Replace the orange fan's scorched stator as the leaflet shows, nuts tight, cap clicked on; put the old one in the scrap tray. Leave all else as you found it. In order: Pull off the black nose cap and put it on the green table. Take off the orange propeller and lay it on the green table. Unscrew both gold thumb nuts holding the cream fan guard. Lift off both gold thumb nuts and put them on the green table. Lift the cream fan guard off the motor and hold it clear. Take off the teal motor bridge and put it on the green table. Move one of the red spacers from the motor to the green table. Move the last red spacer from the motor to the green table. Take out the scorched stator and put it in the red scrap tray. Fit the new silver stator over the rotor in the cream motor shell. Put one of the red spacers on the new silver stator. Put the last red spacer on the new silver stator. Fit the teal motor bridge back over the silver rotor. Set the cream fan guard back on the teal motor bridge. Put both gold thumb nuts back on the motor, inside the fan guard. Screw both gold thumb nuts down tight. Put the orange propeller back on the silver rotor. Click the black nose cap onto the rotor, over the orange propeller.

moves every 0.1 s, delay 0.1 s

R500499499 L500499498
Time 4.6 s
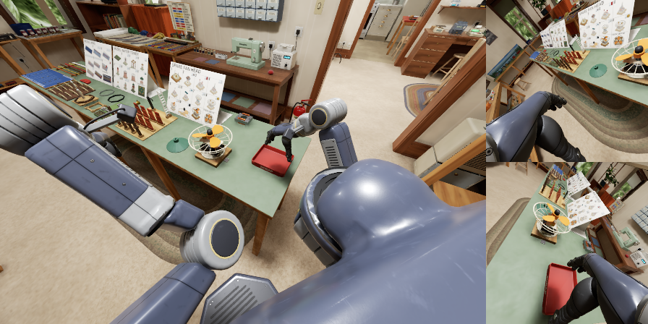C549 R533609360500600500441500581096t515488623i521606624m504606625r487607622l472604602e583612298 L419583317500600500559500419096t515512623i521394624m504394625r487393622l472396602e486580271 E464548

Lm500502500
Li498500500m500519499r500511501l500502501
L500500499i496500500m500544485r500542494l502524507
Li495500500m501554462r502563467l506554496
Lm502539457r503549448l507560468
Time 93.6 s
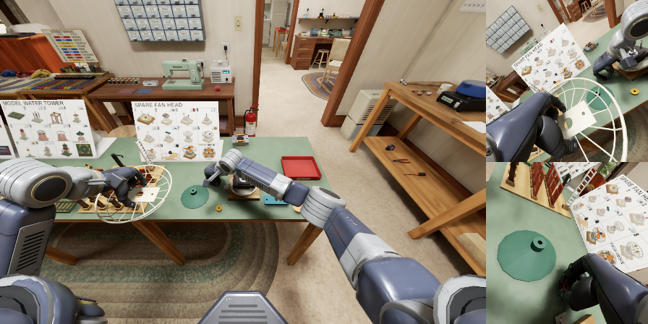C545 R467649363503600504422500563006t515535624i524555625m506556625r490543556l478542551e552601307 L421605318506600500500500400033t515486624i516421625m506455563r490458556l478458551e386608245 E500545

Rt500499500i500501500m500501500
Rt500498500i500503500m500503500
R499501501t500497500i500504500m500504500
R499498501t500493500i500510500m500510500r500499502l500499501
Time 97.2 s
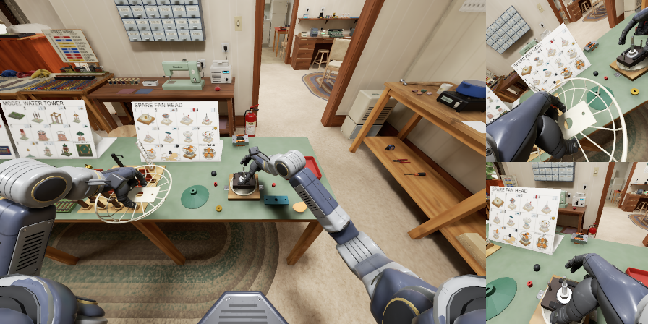C545 R500627360443582500499500600086t515497625i524597626m506597626r490540566l479539560e576621282 L421605318506600500500500400033t515486624i516421625m506455563r490458556l478458551e386608245 E500545

R499520501
R499525500498500500500r500500502
R495526499r500500503
R494514500r500500503
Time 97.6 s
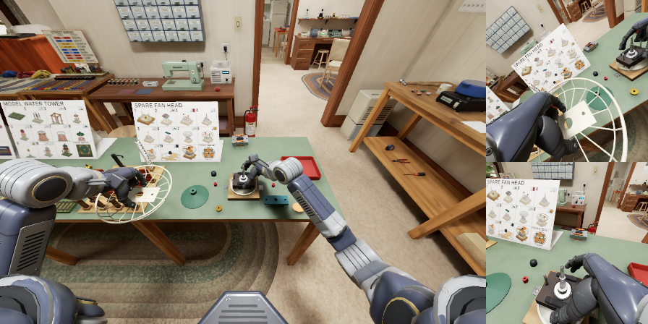C545 R501635360443582500500500600086t515497625i524597626m506597626r490540563l479539560e575624279 L421605318506600500500500400033t515486624i516421625m506455563r490458556l478458551e386608246 E500545

Rr500500504
hold
Rr500500505
Rt500503500i500496500m500496500r500500503
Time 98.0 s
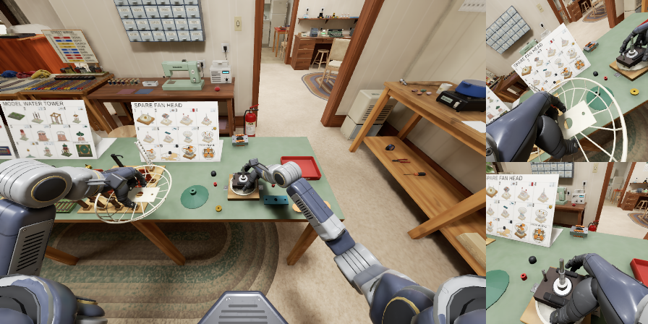C545 R501638360443582500500500600086t515496625i524597626m506597626r490540564l479539560e574625277 L421605318506600500501500400033t515486624i516421625m506455563r490458556l478458551e386608245 E500545

Rt500504500r500500502
Rt500504500i500496500m500495500
Rt500504500i500496500m500495500
Rt500504500i500496500m500495500
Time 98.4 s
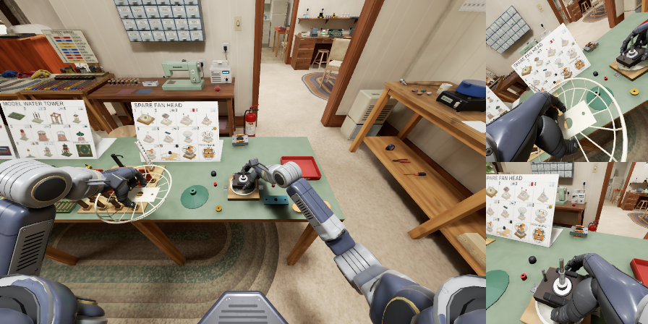C545 R501638360443582500500500600077t515501625i524593626m506592626r490540564l479539560e574625277 L421605318506600500500500400033t515486624i516421625m506455563r490458556l478458551e386608245 E500545

Rt500504500i500496500m500495500
Rt500504500i500496500m501495500
Rt500499500i500496500m501495500
Ri500496500m500500499
Ri500495500
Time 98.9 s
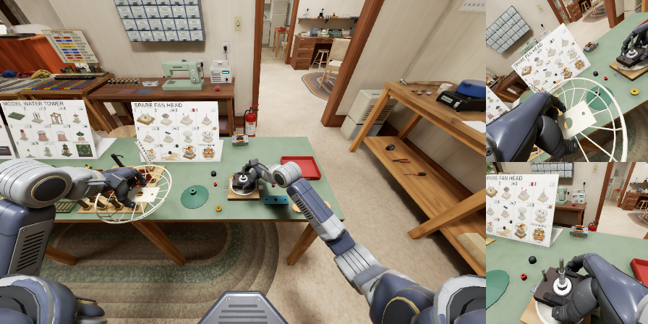C545 R501638360443582500500500600069t515503625i524586626m506587625r490540564l479539560e574625277 L421605318506600500500500400033t515486624i516421625m506455563r490458556l478458551e386608245 E500545

Rt500509500i499497500m500495499r500501501l500501499
Rt501526498i499489499m500487498r500501499l500500498
Rt502541493i498481498m500480496r500500497l501500497
Rt503544491i498478497m499479495r500500497l501500497
R493501499t503545490i498477497m499477495r500500497
R494496499r500501497l501500498
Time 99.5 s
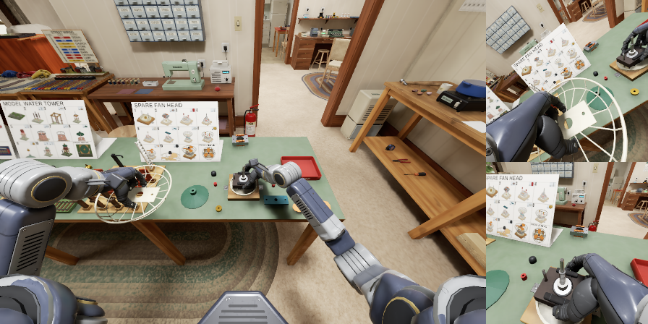C545 R501638360443582500500500600064t514506625i523585625m506585625r490541561l479539556e574625277 L421605318506600500500500400033t515486624i516421625m506455563r490458556l478458551e386608245 E500545

R494489499t504544490l500500498
R494483500r500501497l500500498
R495478499e506493507
R495478499t506544490r500501498l500501498
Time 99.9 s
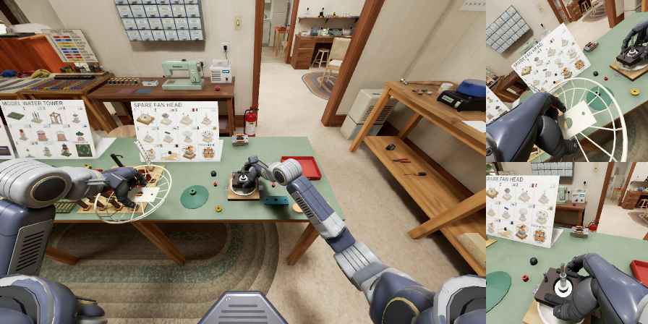C545 R500634359443582499500501600063t513506625i523585625m505585625r490542558l479539554e574624278 L421605318506600500500500400033t515486624i516421625m506455563r490458556l478458551e386608245 E500545

R495478499
R496478500
R496477500t508543490r500501499l500501499
R496475500
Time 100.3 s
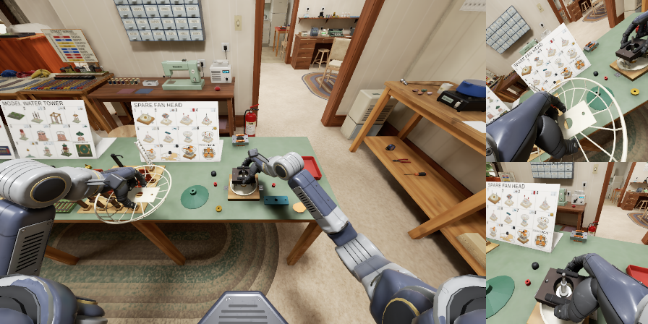C545 R501628359443582499500501600063t512507624i522585625m505585625r490543557l478540552e576622281 L421605318506600500501500400033t515486624i516421625m506455563r490458556l478458551e386608244 E500545

R496473499
R496470500
R497467500
R500466501e507484515
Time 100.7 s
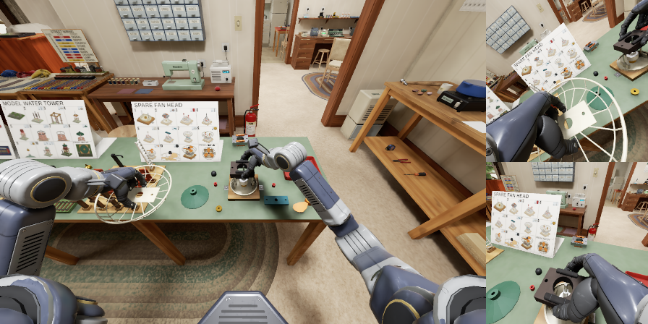C545 R500617359443582499500500600064t514506625i523585625m505585625r490543556l478541552e576618287 L421605318506600500500500400033t515486624i516421625m506455563r490458556l478458551e386608245 E500545

R501467501e507484514
R500479501e504490508
R499492501e503498501
Re503501497
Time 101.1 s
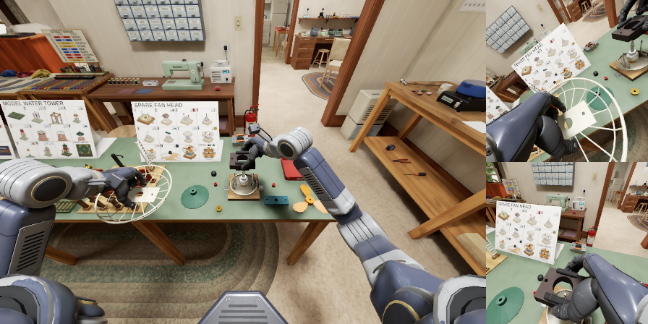C545 R500607359443582500500500600064t514506625i523585625m505585625r490543556l478541552e577612293 L421605318506600500500500400033t515486624i516421625m506455563r490458556l478458551e386608245 E500545

hold
R503499502
R520502509
R538505516
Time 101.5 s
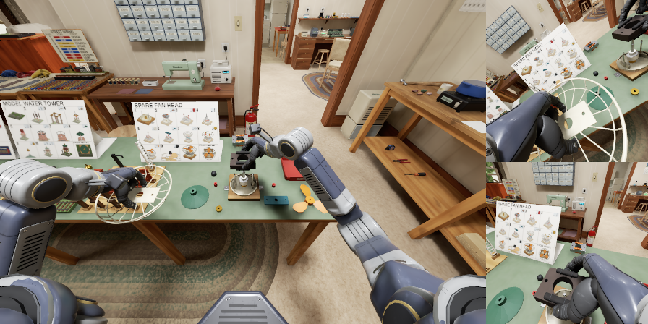C545 R501607360443582499499500600064t515506625i523585625m505585625r490543556l478541552e578612293 L421605318506600500501500400033t515486624i516421625m506455563r490458556l478458551e386608245 E500545

R547506519e520503485
R547506519e520501486
R546505519e517500488
R546505519e515498490
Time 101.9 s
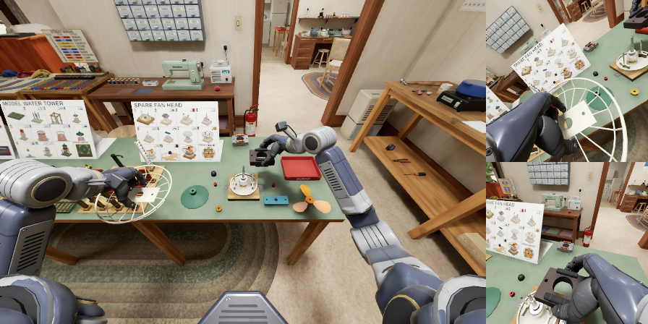C545 R519610367443582500499500600063t515506625i523585625m505585625r490543556l478541552e584612288 L421605318506600500500500400033t515486624i516421625m506455563r490458556l478458551e386608245 E500545

R546506519500501500500e514497492
R546506519e513495494
R546506519e512493496
R546505519e512491499
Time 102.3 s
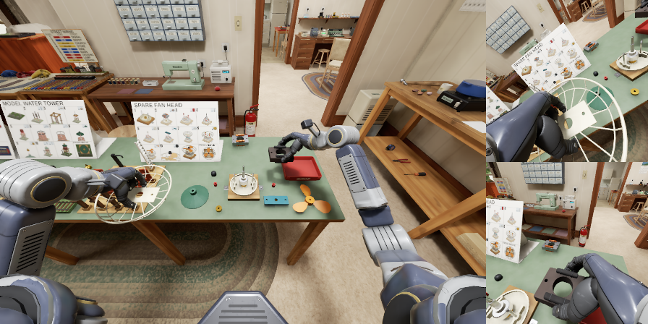C545 R542614376442582500500500600063t515506625i523585625m505585625r490543556l478541552e589611285 L421605318506600500501500400033t515486624i516421625m506455563r490458556l478458551e386608245 E500545

R546505519e511490501
R544506518e509489503
R540510516e507490502
R532516513e504493501
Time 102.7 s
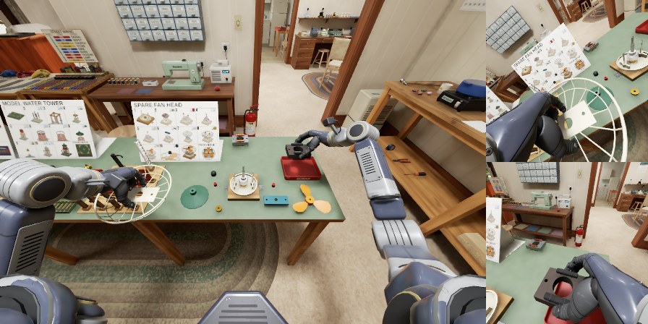C545 R562617384442582500500500600063t515506625i523585625m505585625r490543556l478541552e593606287 L421605318506600500501500400033t515486624i516421625m506455563r490458556l478458551e386608245 E500545

R519525508e499502498
R507534504e496510494
R500540501e494513493
R499539501t504544490m500477494l500501499e494511493
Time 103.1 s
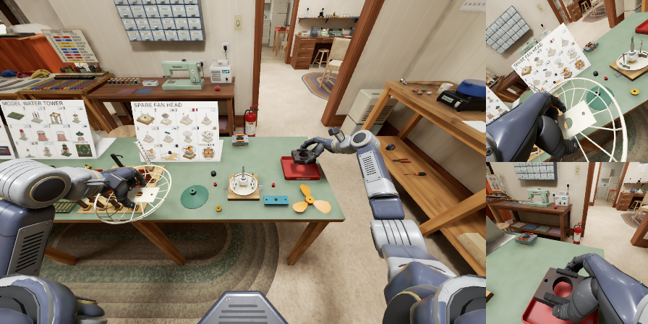C545 R570628387442582500500500600063t515506625i523585625m505585625r490543556l478541552e592606287 L421605318506600500501500400033t515486624i516421625m506455563r490458556l478458551e386608245 E500545

R499531501
R499521500
R499513500
R499510500
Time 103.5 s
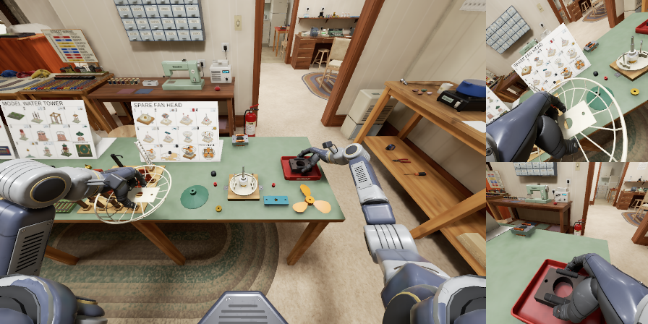C545 R570643387442582500500500600063t513506624i523584626m505585625r490544556l478542551e589610285 L421605318506600500501500400033t515486624i516421625m506455563r490458556l478458551e386608244 E500545

hold
hold
R499503501t504534495i500483498m500482496
Rt501512500i500494500m500494499
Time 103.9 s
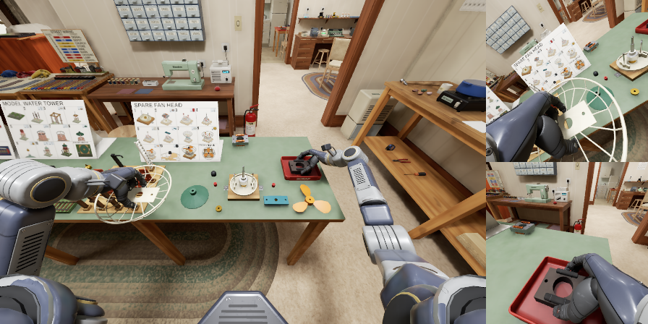C545 R570645387442582500500500600063t513506624i523584626m506585625r490544556l478542551e589611285 L421605318506600500501500400033t515486624i516421625m506455563r490458556l478458551e386608245 E500545

R499502500t500499500i500501500m500501500
Rt500498500i499502500m500502500
R499501500t500498500i500503500m500503500
R499500500t500497500i500504500m500504500
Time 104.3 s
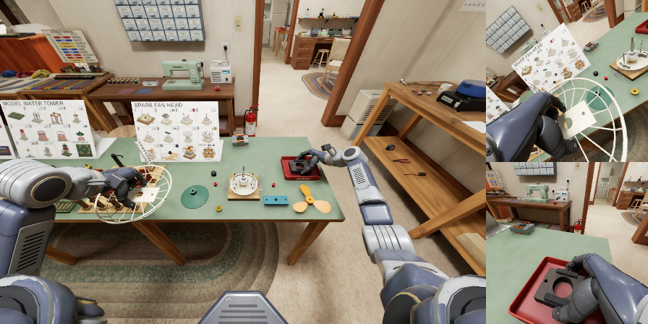C545 R570645388442582500500500600069t514503624i523586626m506587625r490544556l478542551e589611286 L421605318506600500500500400033t515486624i516421625m506455563r490458556l478458551e386608245 E500545

Rt501492499i500510500m500510500r500498503l501498503
R499497501t501495500i500507500m500507500r500499503l500499503
R499484501t501498500r500499505l501498505
R499470501r500499503
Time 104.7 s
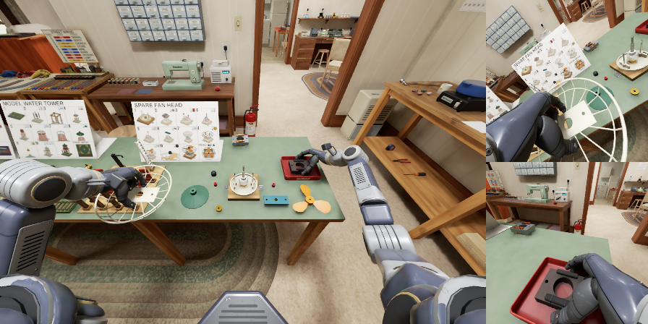C545 R570644387442582500500500600084t514496624i523595626m506595625r490542559l478541553e589611286 L421605318506600500500500400033t515486624i516421625m506455563r490458556l478458551e386608245 E500545

R499463500t500501500r500497504l501500502
R497465501t500501500r500498504l500500502
R486474505e505491504
R472485509500499500500r500500502l500500502e500493507
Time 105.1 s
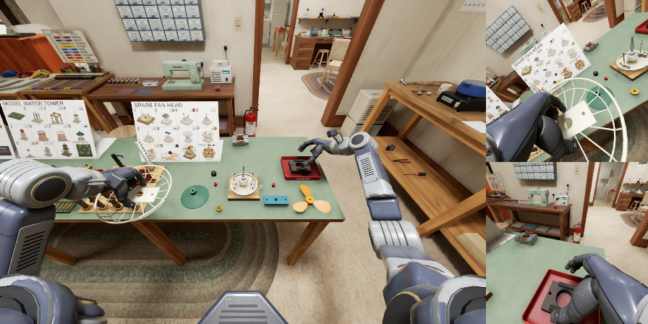C545 R570629388443582501501500600083t515498624i523595626m506595625r490540563l478540557e592607287 L421605318506600500500500400033t515486624i516421625m506455563r490458556l478458551e386608245 E500545

R461495512500498500500r500501502
R453501514l501500501
R450503515500499500500
R450504514500499500500l501499501
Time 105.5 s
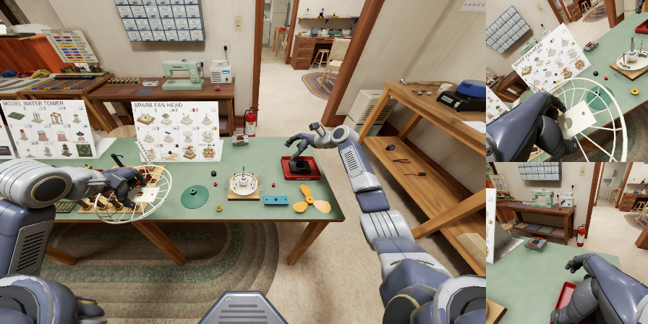C545 R551626393443582499498500600082t515498624i523595626m506595625r490540566l479540559e588605292 L421605318506600500501500400033t515486624i516421625m506455563r490458556l478458551e386608245 E500545

R451504514500499500500
R450504515500498500500
R450504515e481492515
R450504515500499500500
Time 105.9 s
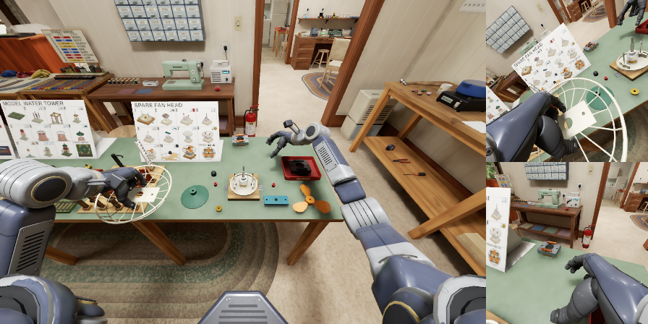C545 R529627398442582497496500600082t515498624i523595626m506595625r490540566l479539560e578603300 L421605318506600500501500400033t515486624i516421625m506455563r490458556l478458551e386608245 E500545

R451504515501499500500
R454503514501499500500
R471502509
hold
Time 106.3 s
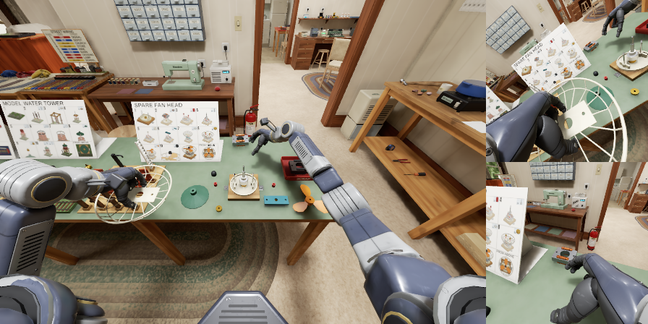C545 R509628404443582497494500600082t515498624i523595626m506595625r490540566l479539560e566598307 L421605318506600500501500400033t515486624i516421625m506455563r490458556l478458551e386608245 E500545

R500502501500500500500
hold
hold
hold
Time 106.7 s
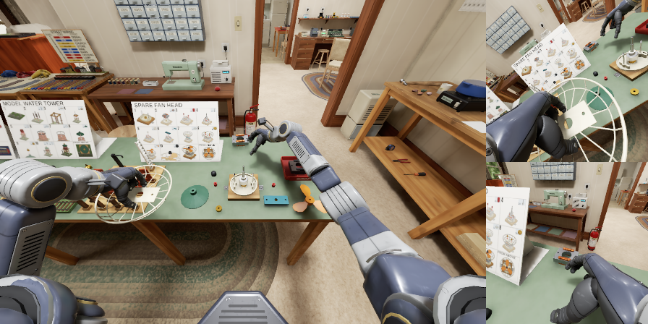C545 R509628404443582497494500600082t515498624i523595626m506595625r490540566l479539560e565598307 L421605318506600500500500400033t515486624i516421625m506455563r490458556l478458551e386608245 E500545

B507500500
B518500500
B530500500
B539500500
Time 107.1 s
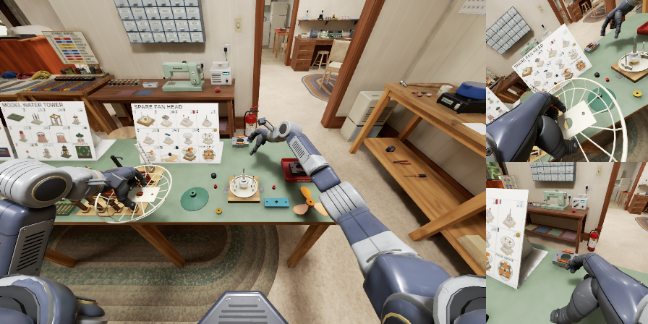C545 R509627405443582497494499600082t515498624i523595626m506595625r490540566l479539560e565598308 L421605319506600500501500400033t515486624i516421625m506455563r490458556l478458551e386608246 E500545

B546500500
B548499499
B547499499
B543501502
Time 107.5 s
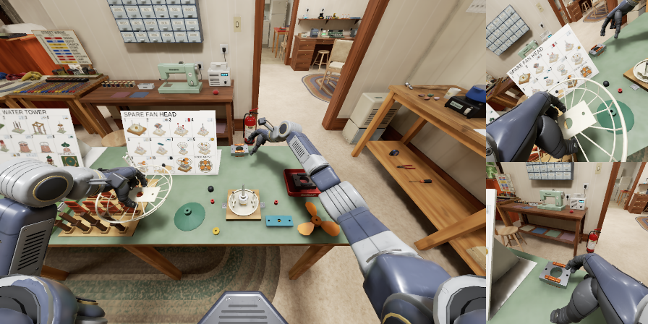C545 R509628404443582497494500600082t515498624i523595626m506595625r490540566l479539560e565598308 L421605318506600500500500400033t515486624i516421625m506455563r490458556l478458551e387608246 E500545

B536501502
B525500499
B513500499
hold
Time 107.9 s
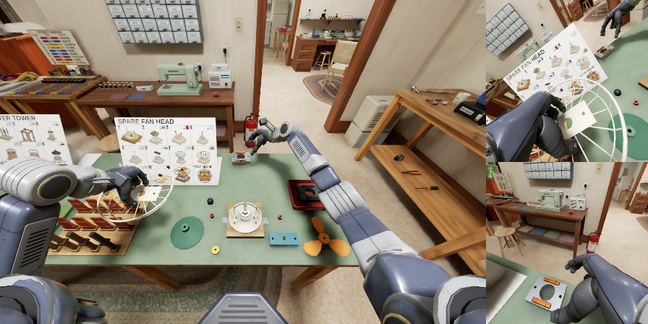C545 R510629404443582496494500600082t515498624i523595626m506595625r490540566l479539560e567597307 L423606319506600499500499400033t515486624i516421625m506455563r490458556l478458551e388607245 E500545

hold
hold
hold
hold
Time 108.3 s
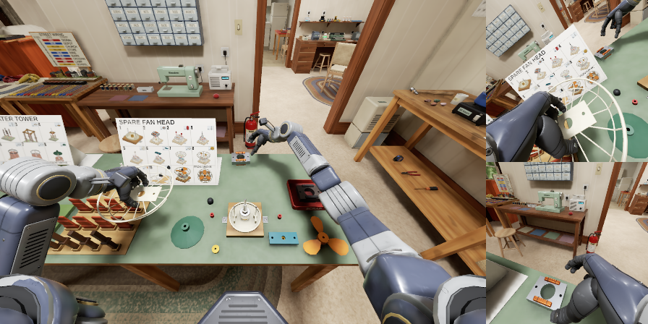C545 R511628406443582497494499600082t515498624i523595626m506595625r490540566l479539560e567598310 L423605320506600500501500400033t515486624i516421625m506455563r490458556l478458551e388608249 E500545

hold
hold
hold
hold
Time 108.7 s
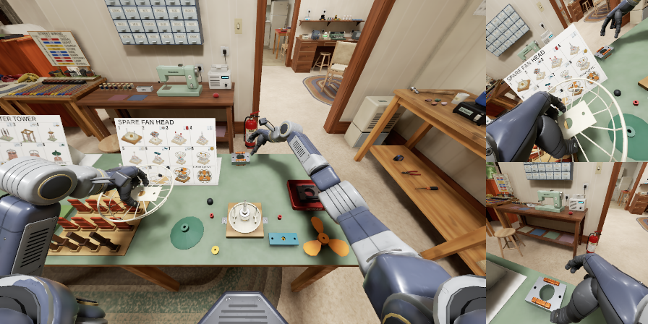C545 R510628405443582497494500600082t515498624i523595626m506595625r490540566l479539560e566598309 L423605319506600500500500400033t515486624i516421625m506455563r490458556l478458551e388608248 E500545

R499504503i501501500m501501500
R492513503t500497500i501503500m501503500
R485522503m500503500
R482525503
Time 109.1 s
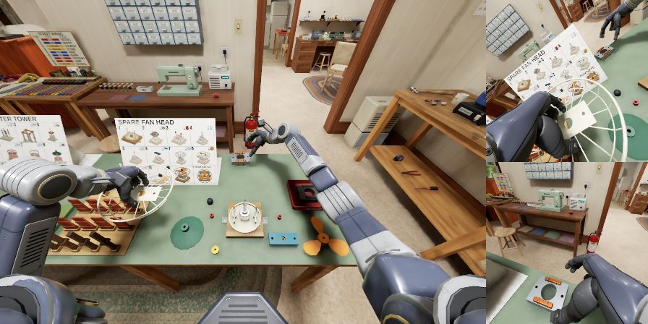C545 R508631405443582497494500600086t515496624i524598626m507597625r490540566l479539560e565598309 L423605320506600500500500400033t515486624i516421625m506455563r490458556l478458551e388608248 E500545

R483524503
R487521503500501500500
R491517503
R494515503
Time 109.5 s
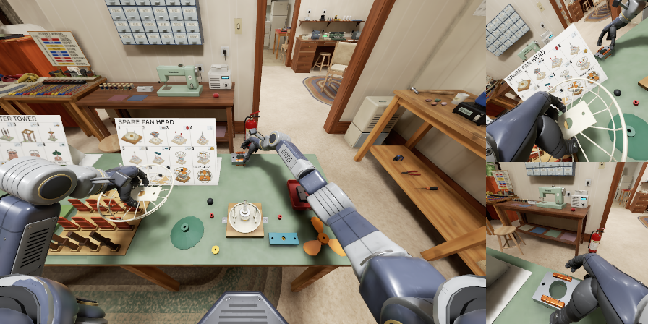C545 R501640405443582497495500600088t515495624i524598626m506598625r490540566l479539560e559600309 L423605319506600500500500400033t515486624i516421625m506455563r490458556l478458551e388608248 E500545

R494515503
R494515503
R494515503
R496510504
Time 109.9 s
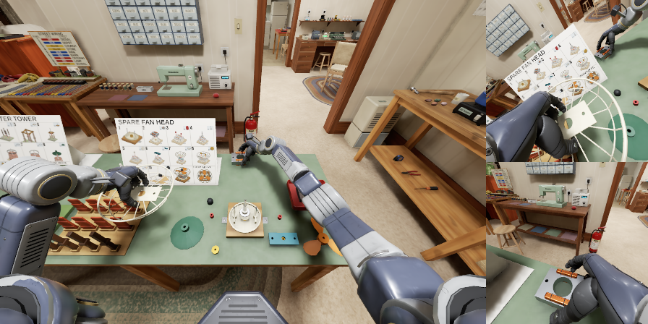C545 R498645405443582497495500600088t515495624i524598626m506598625r490540566l479539560e556600309 L423605319506600500500500400033t515486624i516421625m506455563r490458556l478458551e388608248 E500545

hold
hold
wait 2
R502504504r500500499
R503505505
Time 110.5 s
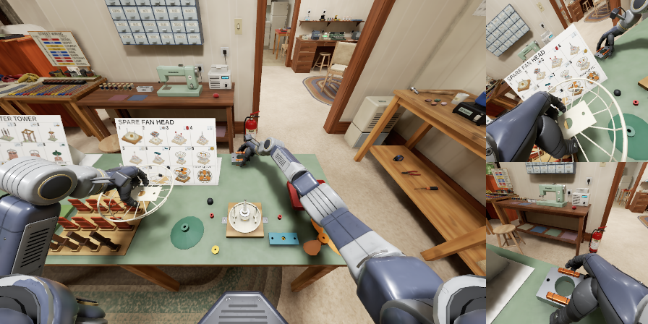C545 R497647405443582497495500600088t515495624i524598626m506598625r490540566l479539560e555600309 L423605320506600500500500400033t515486624i516421625m506455563r490458556l478458551e388608248 E500545

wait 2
Rt500502500i500499500m500498500
Rt500506500i500496500m500495500
Ri500496500r500500501
Rt500505500i500496500m500495500
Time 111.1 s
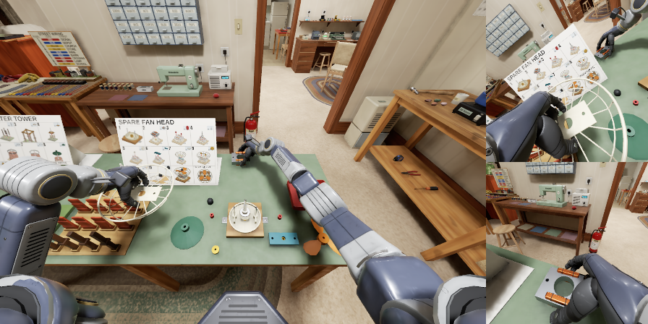C545 R498647406443582498495499600084t515498624i524596626m506596625r490540565l479539560e554600310 L423605320506600500500500400033t515486624i516421625m506455563r490458556l478458551e388608249 E500545

Rt500506500i500496500m500495500
Rt500506500i500496500m500495500
Rt500505500i500496500m500495500
Rt500501500i500496500m500495500
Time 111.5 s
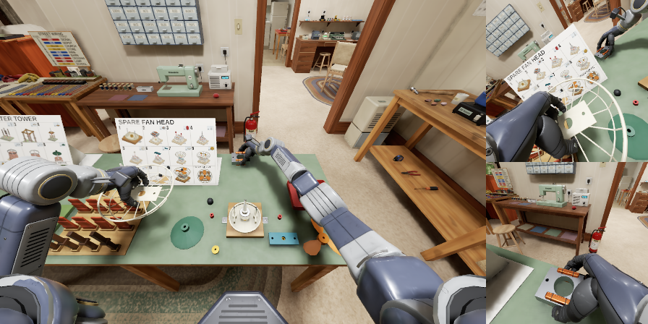C545 R498647406443582498495499600071t515505624i524591626m506590625r490540566l479539560e554600310 L423605320506600500500500400033t515486624i516421625m506455563r490458556l478458551e388608249 E500545

Ri500496500m500499500
Ri500496500
Rt501512500i499496500m500495499r500500499
Rt502529497i499488500m500486498r500500497l500500498
Rt503543491i498480498m500479495
R501500504t503544490i498479498m500479496r500500497l501500497
R501493504t503545489i498478497m499477495r500500497l501501497
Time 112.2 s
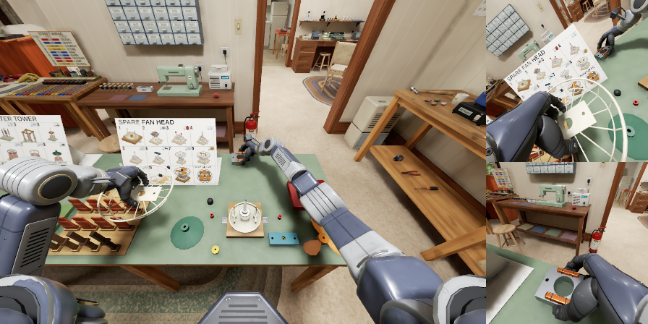C545 R498647406443582497495499600064t515507624i524586626m506586625r490540564l479539558e554600310 L423605320506600500500500400033t515486624i516421625m506455563r490458556l478458551e388608249 E500545

R501481504r500500497
R501468504r500500497l500500498
R502459497t507545489r500500497l500500498e523499498
R503459486e529504494
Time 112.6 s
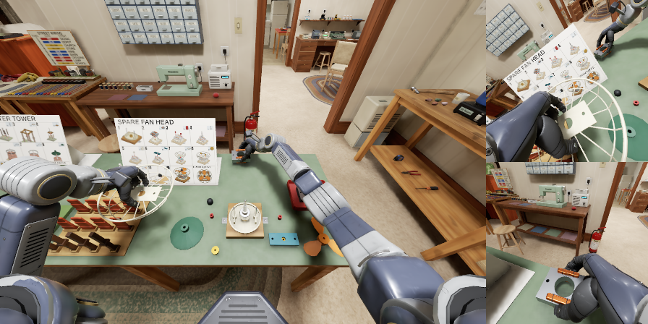C545 R498640405443582497495500600064t512508624i523586625m505587625r490540560l479539555e557599309 L423605319506600500500500400033t515486624i516421625m506455563r490458556l478458551e388607248 E500545

R504464476r500501498l500501498e530511488
R505470469500501501500e529516484
R506472465e527516483
R506472463499501500500r500501499l500501499e523513484
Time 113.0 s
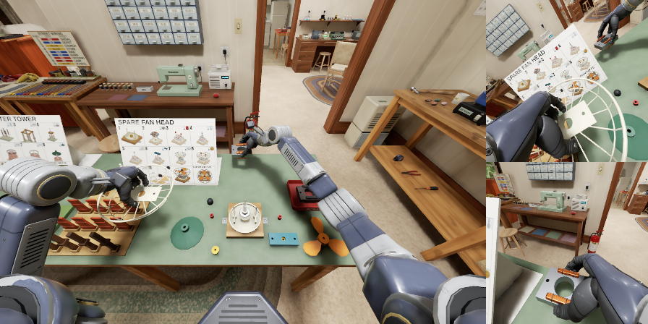C545 R499626397443582498495500600064t513508624i523586625m505586625r490540558l479540553e568603305 L423605319506600500500500400033t515486624i516421625m506455563r490458556l478458551e388608248 E500545

R505471463499501500500e519510486
R505471463500501501500e516508487
R505472463500501501500r499501499l500501499e514507488
R505472464e512504491
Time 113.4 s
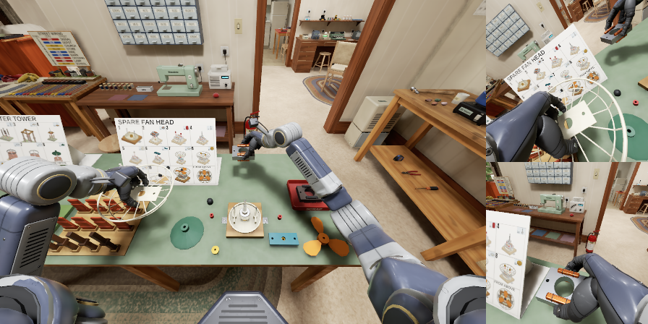C545 R501613378443582499499500600063t513508624i523586625m505586625r490541557l478541552e576608299 L423605319506600500500500400033t515486624i516421625m506455563r490458556l478458551e388608248 E500545

R504480475499500500500e508501496
R503491491e504500498
Re502500499
hold
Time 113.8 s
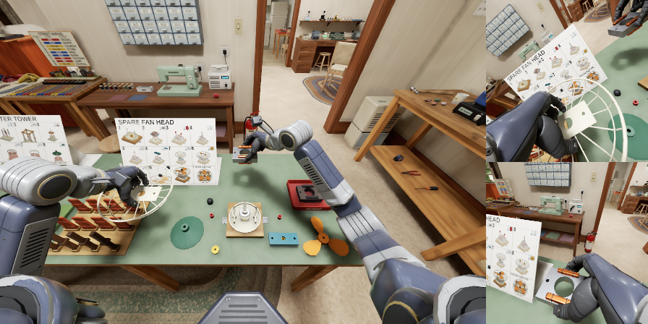C545 R503605367443582500500500600063t513508625i523586625m505586625r490542556l478542551e579609298 L423605320506600500500500400033t515486624i516421625m506455563r490458556l478458551e388608248 E500545

hold
hold
hold
R501496500
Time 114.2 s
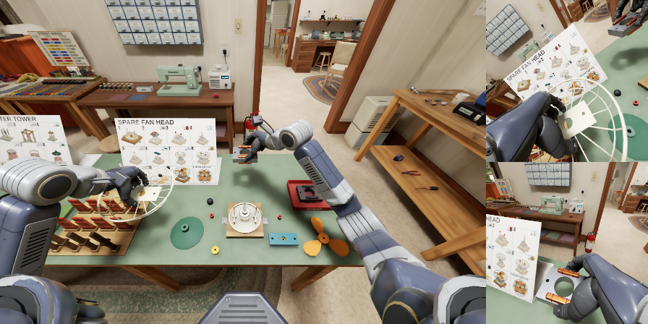C545 R503605367443582499500501600063t513508625i523586625m505586625r490542556l478542551e579609297 L423606319506600500500500400033t515486624i516421625m506455563r490458556l478458551e388608248 E500545

R501496500
hold
hold
R501499501 B499500500
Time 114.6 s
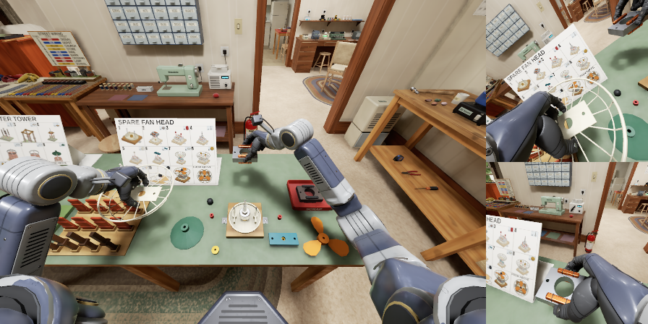C545 R502604367443582499499500600063t513508625i523586625m505586625r490542556l478542551e579609298 L423605319506600500500500400033t515486624i516421625m506455563r490458556l478458551e388608248 E500545

B490500500
B476500500
B461499500
B451499500
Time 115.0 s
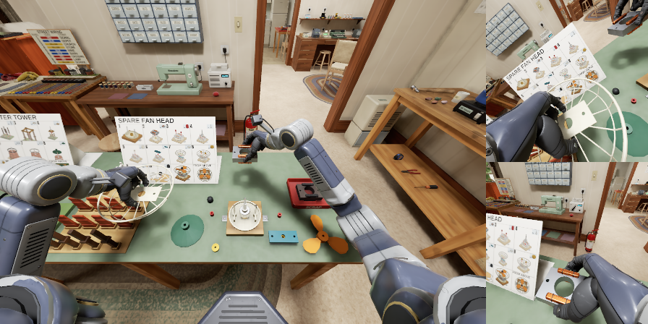C545 R502605366443582499499501600063t513508625i523586625m505586625r490542556l478542551e579608295 L423606318506600499500499400033t515486624i516421625m506455563r490458556l478458551e388608245 E500545

B446499501
B447499501
B453499500
B463500500
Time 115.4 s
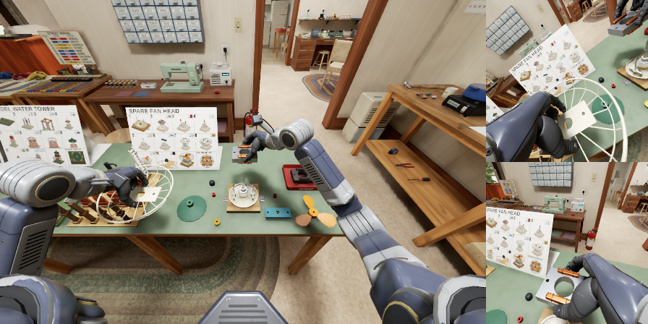C545 R502604366442582499499500600063t514508625i523586625m505586625r490542556l478542551e577609294 L422605319506600500500500400033t515486624i516421625m506455563r490458556l478458551e386608244 E500545

B477500500
hold
hold
hold
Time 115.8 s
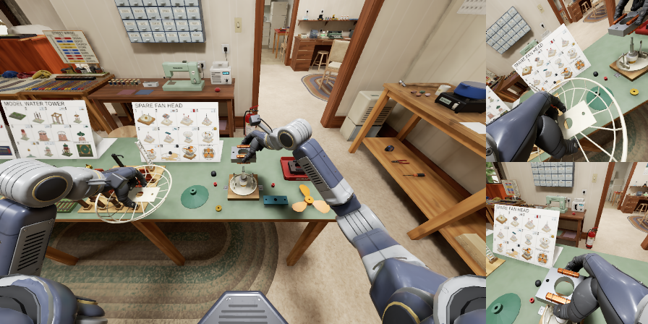C545 R501604366443582500499500600063t514508625i523586625m505586625r490542556l478542551e577608299 L421605319506600500501500400033t515486624i516421625m506455563r490458556l478458551e387608247 E500545

hold
hold
hold
hold
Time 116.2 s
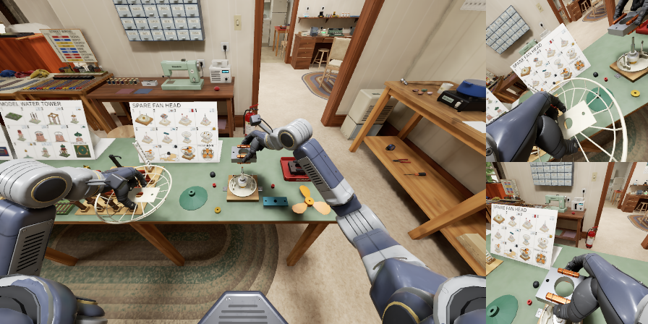C545 R501604365442582499499501600063t513508625i523586625m505586625r490542556l478542551e576608295 L421605317506600499501499400033t515486624i516421625m506455563r490458556l478458551e386608244 E500545

hold
hold
hold
R498501488
